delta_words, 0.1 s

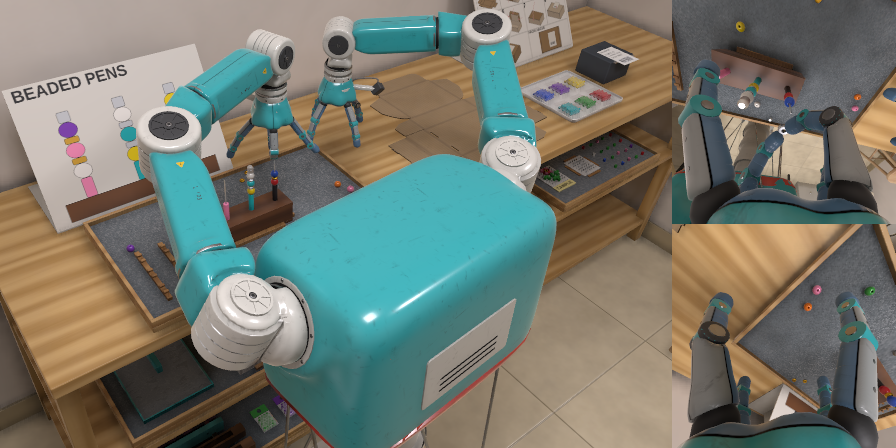R 42 782 1255, 1 100 0, -77 1 -64, 126, tips 0 -73 123, 73 0 123, 0 72 123, -73 0 123. L -85 737 1079, 2 100 -1, -16 1 99, 7, tips 0 11 111, 83 0 118, 0 -10 111, -86 0 117. Base. Camera 930, 4 65 76, 100 -6 0

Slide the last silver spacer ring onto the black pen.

R right 0t500501500i500500500m500500500r500500500 L right 9 down 5 away 3 cw 1 close 7t500497498i500500500m500504497r497500497 B500500500
